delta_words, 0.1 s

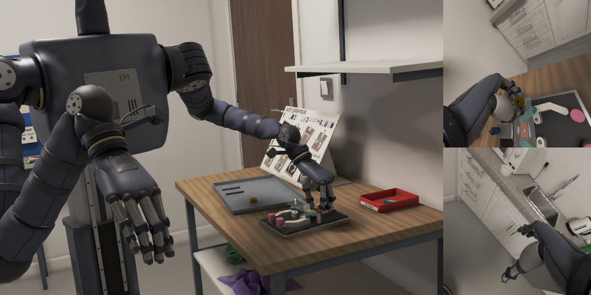R -137 262 634, 0 100 0, 60 0 -80, 96, tips 15 -12 123, 21 106 124, 4 106 125, -13 107 122, -28 104 102. L 236 456 1238, 0 100 0, -68 0 73, 16, tips 16 -30 124, 24 -60 126, 5 -62 125, -10 -42 57, -21 -41 52. Base. Camera 524, -2 20 98, 100 9 0

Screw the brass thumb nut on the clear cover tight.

R left 1 L right 1 away 2 cw 20 close 15t500486496i498510497m500508497r500499499l500499499 B500500500
